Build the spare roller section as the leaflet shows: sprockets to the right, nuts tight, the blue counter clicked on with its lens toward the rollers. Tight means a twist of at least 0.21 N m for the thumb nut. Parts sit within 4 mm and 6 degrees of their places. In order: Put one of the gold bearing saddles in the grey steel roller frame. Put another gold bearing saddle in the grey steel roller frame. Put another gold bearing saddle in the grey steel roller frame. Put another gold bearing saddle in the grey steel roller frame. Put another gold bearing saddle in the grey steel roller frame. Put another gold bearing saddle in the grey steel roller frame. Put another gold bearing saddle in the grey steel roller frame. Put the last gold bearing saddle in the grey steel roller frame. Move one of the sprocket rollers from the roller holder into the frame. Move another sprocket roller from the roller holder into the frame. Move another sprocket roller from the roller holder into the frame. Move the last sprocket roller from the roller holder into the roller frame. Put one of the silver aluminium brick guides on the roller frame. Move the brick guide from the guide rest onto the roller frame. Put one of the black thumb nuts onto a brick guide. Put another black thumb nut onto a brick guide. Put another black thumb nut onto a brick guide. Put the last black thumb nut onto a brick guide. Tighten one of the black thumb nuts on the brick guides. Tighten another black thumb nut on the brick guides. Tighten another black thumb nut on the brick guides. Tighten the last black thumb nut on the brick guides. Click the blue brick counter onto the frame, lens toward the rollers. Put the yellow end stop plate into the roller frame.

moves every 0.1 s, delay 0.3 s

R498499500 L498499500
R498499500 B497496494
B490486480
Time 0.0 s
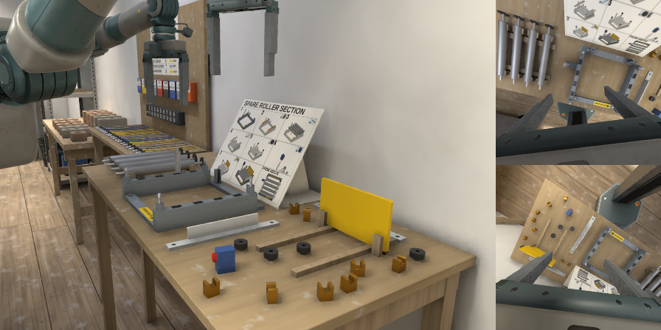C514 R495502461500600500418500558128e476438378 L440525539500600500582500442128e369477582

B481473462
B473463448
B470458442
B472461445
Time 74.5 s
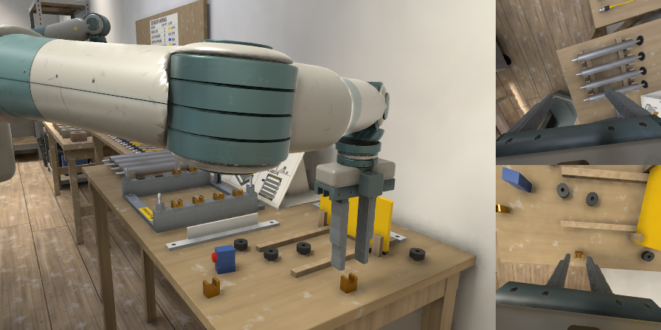C514 R543580402500600500589500546040e495506331 L375533590500600500591500541128e293486580

R500518500500502500500
R500513500e502500503
R499509499
R499505499
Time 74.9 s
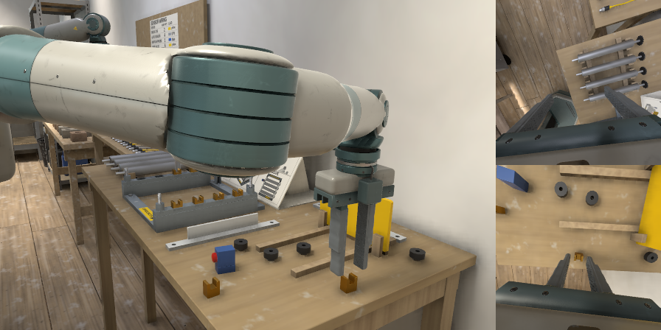C514 R543584402500600500590500544040e495508332 L375533590500600500591500541128e293486580

R499503499
hold
hold
hold
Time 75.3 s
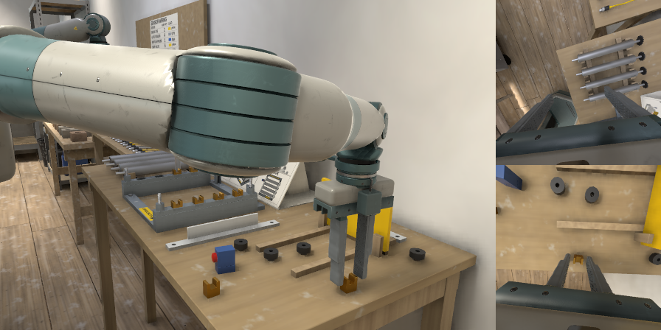C514 R543587402500600500590500544040e495507332 L375533590500600500591500541128e293486580

R499499500500500500471
hold
hold
hold
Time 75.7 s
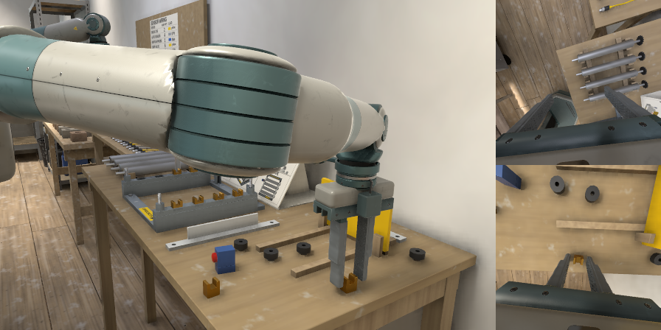C514 R543588402500600500590500543038e495507332 L375533590500600500591500541128e293486580

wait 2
R498485500
R496471503
R489456512500499500500
R480451523
R469459537500498500500
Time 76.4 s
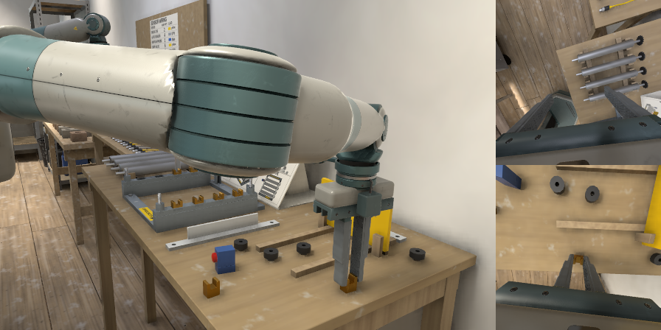C514 R543586402500600500590500544023e495507332 L375533590500600500591500541128e293486580

R461472547
R455486552
R453493555500499500500
R452496555e519503539
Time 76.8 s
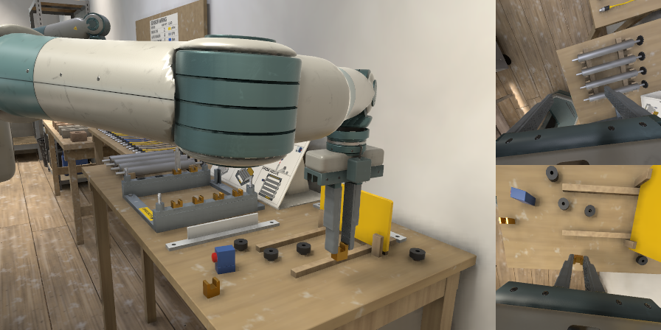C514 R536572410500600500589500545023e498505335 L375532589500600500591500541128e293486580

R452496556e519505543
R452496556501499501500e519505549
R452496556501498501500e518507552
R453497556e517507556
